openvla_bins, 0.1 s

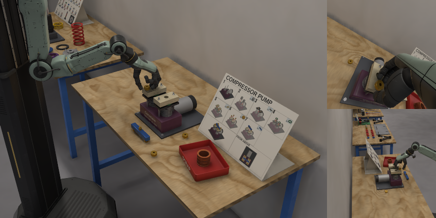R -80 -109 1870, 0 84 54, 95 -17 26, 34, tips 20 30 148, 31 83 150, 8 83 150, -13 48 79. Base. Camera 1103, -1 -84 -54

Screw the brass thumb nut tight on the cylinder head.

128 128 128 127 109 115 75 128 128 128 128 128 128 128 128 128 128 128 128 128 128 128
